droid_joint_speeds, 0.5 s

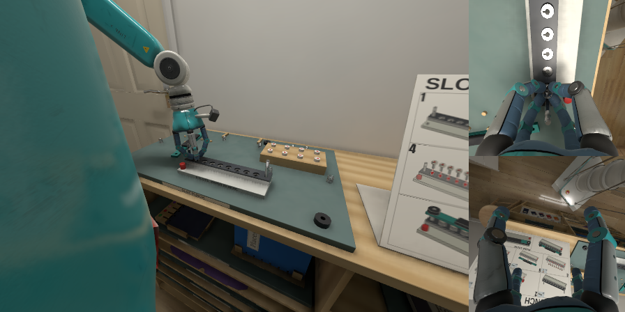R joints 127 60 -104 112 -54 76 155, 383 -168 317, 0 0 -100, 0 100 0, 126, tips 0 -73 123, 72 0 123, 0 72 123, -72 0 123. L joints 41 111 -76 129 -89 42 -78, 266 463 62, 8 -13 -99, -27 -96 11, 10, tips 0 12 122, 11 0 122, 0 -11 122, -12 0 122. Torso joints 486. Base. Head 55 28. Camera 128 75 267, 51 72 -47, 82 -57 0

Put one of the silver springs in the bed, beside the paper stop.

[0.00, 0.00, 0.00, 0.00, 0.00, 0.00, 0.00, 0.00, 0.000, 0.000, 0.000, 0.000, 0.000, 0.000, 0.000, 0.000, 0.000, 0.000, 0.000, 0.000, 0.06, -0.17, 0.09, 0.06, -0.30, 0.43, 0.40, 1.00, 0.000, 0.000, 0.000, 0.000, 0.000, 0.000, 0.000, 0.000, 0.000, 0.000, 0.000, 0.000, 0.000, 0.000, 0.000, 0.000, 0.00, 0.00]
